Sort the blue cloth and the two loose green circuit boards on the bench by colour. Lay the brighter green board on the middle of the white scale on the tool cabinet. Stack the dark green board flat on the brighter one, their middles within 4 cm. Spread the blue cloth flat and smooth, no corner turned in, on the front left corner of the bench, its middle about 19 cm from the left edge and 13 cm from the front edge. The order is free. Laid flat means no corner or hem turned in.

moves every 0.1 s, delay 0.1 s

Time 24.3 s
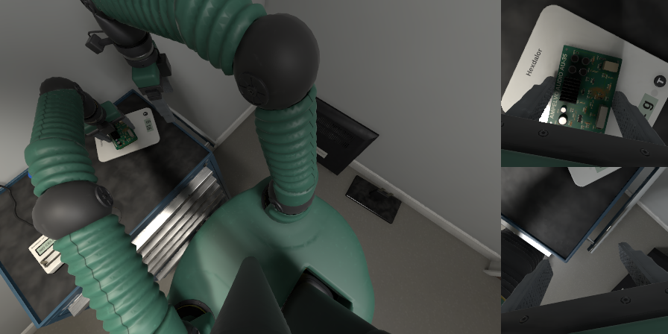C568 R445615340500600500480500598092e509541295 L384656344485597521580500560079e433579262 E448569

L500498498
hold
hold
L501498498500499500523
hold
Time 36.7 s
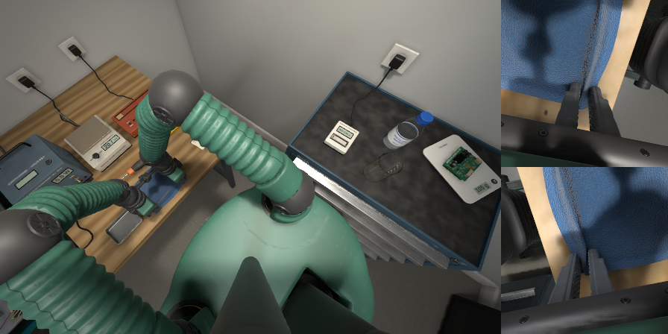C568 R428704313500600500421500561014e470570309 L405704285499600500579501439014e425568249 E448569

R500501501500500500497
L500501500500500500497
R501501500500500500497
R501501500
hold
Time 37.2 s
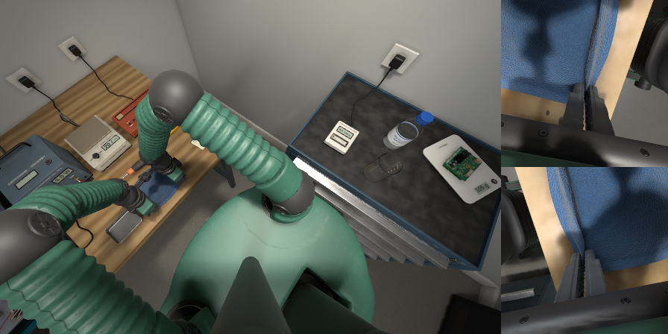C568 R427703314500600500421499561005e470570309 L405703285499600501579501439006e425568249 E448569

R501500500500500499504 L500500499500500499497
R500491500 L499491499
R499479501500500500500 L499479500
R499464502 L498464501500500500504
R499455502 L498455501
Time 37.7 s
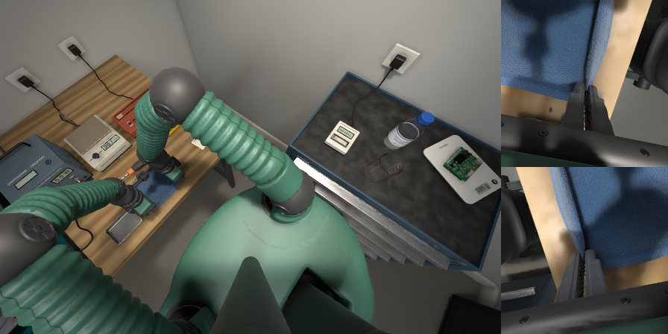C568 R427700313500600500421500561006e473567308 L405700285500600501579500439005e426566246 E448569

R498452501 L498452501
R498452502 L498452502
R499451501 L499452502
R501451500 L501452500
R505451499 L504451499
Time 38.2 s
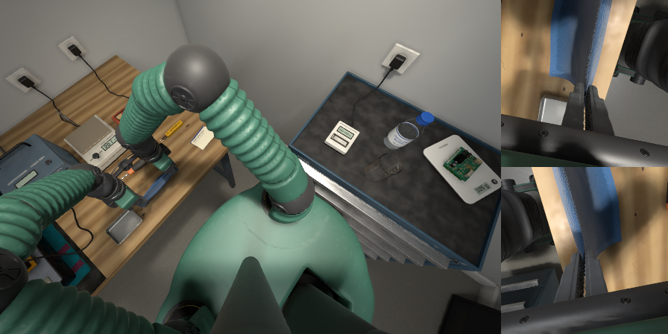C568 R426676315499600501421499561006e484555305 L404676286500600501579501439005e432554236 E448569

R507452497 L507452497
R510454495499501499500 L511454496499501500500
R512458494 L513458495
R512466494 L512466495499500499500
R510476495 L510476496
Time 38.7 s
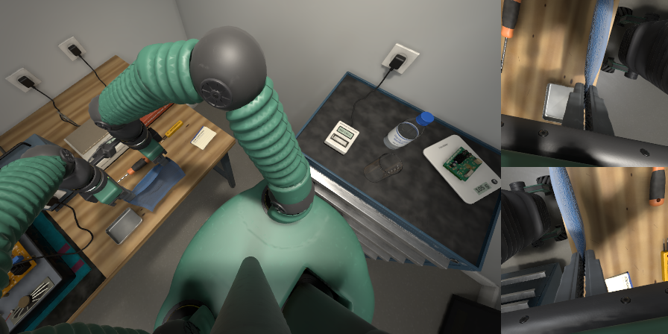C568 R429652313500600500421500562006e497546298 L407652285500600500579501438005e442545226 E448569

R506487497 L506487498
hold
hold
hold
hold
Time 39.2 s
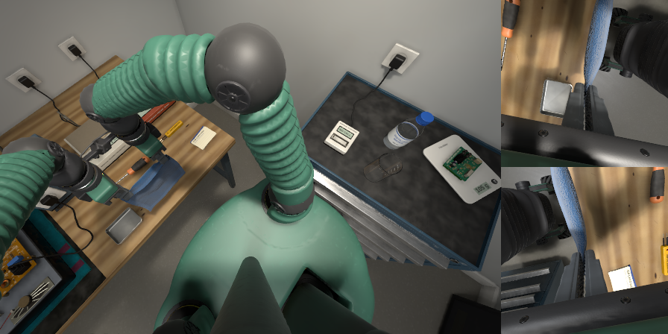C568 R432645312500600500421500562006e500543296 L410645284501600500579499439005e445543223 E448569

hold
hold
R501499500
hold
hold
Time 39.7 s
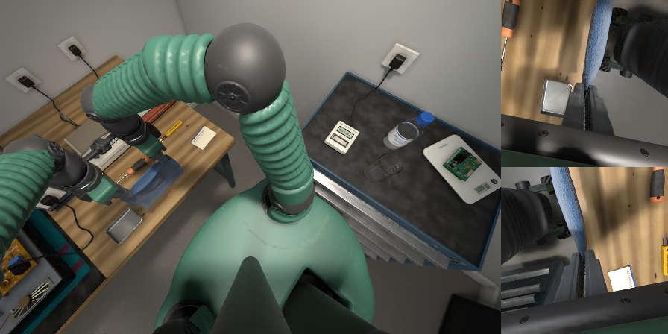C568 R432645312500600500421500562006e500543296 L410645284501600500579499439005e445543223 E448569

hold
hold
hold
hold
hold
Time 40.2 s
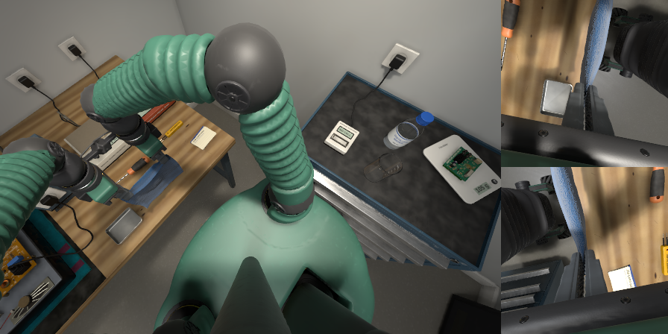C568 R432646312500600500421500562006e500543296 L410645284501600500579499439005e445543223 E448569

hold
E507499
E526496
E554491
E585486
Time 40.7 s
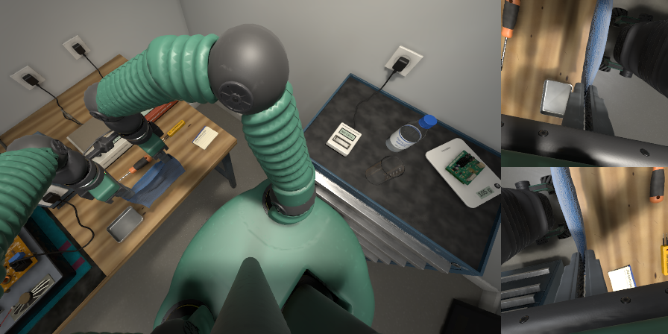C568 R434646315500600500423500564006e502543296 L411646287501600500577499436005e445543225 E450568

E613481
E636478
E651475
E659474
E657474
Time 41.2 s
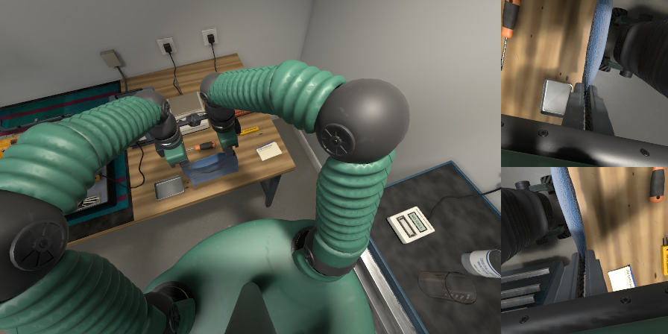C562 R492647337500600500474500597006e537545282 L457647327500600500526499403005e449544257 E485563

E648476
E630479
E605483
E575488
hold
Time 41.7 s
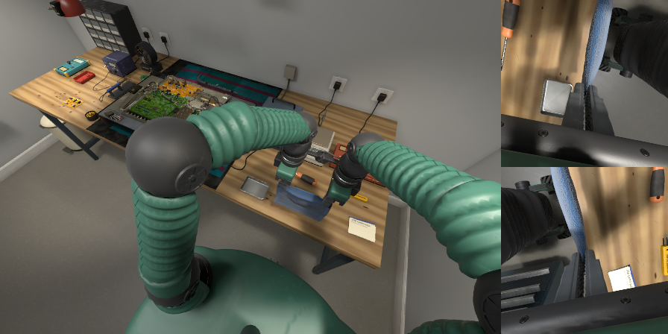C555 R567649311500600500549500587006e560547241 L536649329500600499451499413005e480547285 E529555

hold
hold
hold
hold
hold
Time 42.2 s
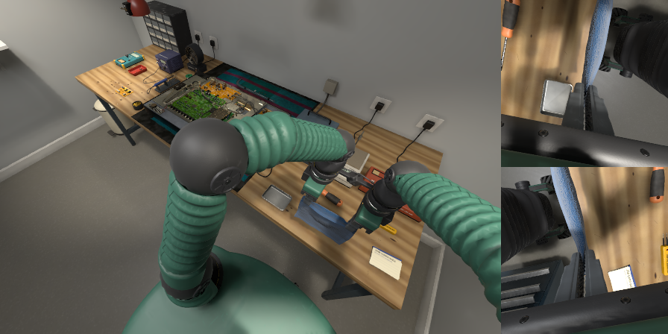C554 R578650301500600500561500579006e561548232 L549650323500600499439499421005e488547287 E538554

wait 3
B500501500
B500505500
B500510500
B500516500
B501521500
